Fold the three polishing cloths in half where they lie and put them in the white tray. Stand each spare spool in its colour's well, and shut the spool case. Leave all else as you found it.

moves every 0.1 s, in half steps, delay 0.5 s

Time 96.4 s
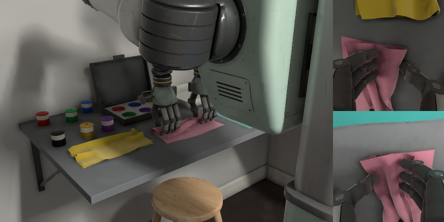C520 R530614540500600500560500420037t500472645i523528647m500527647r477527647e593505545 L495615517500600500440500580037t500528645i523475647m500473647r477473646e463505462

R477504528e469496496
R478510523
R484516518
R493520510 Lm500500501
R494520506 Lm500500501r500499500
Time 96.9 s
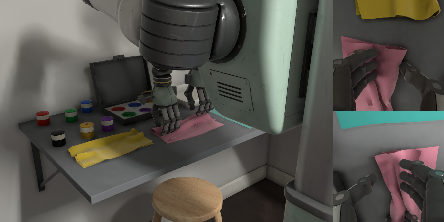C520 R527609544500600500560500420037t500472645i523527647m500527646r477527647e592502544 L495615517500600500440500580038t500528645i523474647m500473647r477473647e463505462

R497518500 Lm500501500r500500501
R502516496 Lr500500501
R504508493 Lr500501500
R506504489 Li500495502r500500499
R510502485 Lm500499500
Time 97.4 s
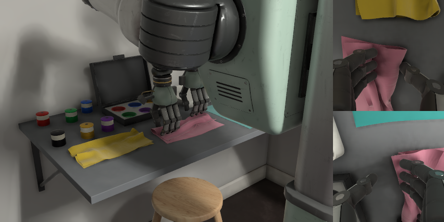C520 R522613550500600499560500420037t500472645i523527646m500526647r477527647e587503544 L495615517500600500440500580037t500528645i523473646m500473647r477473647e463505462

R513504479m500501500r500499500 Lr500499500
R516504476i500502501
R516504476
R516502476i500502501r500501500 Li500495501
R516502476
